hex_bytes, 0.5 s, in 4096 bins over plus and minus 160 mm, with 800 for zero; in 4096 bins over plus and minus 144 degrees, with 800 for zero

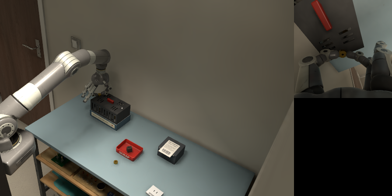R -205 1133 1573, -5 100 -3, -89 -6 -46, 18, tips 0 -23 157, 30 105 172, 0 19 159, -30 96 175. Base. Camera 1272, 5 58 81, 100 -9 0

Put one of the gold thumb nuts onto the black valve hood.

7EF7FC7FF8017D7AFBFAD8008008008007F280C8008008008007F0805800800800
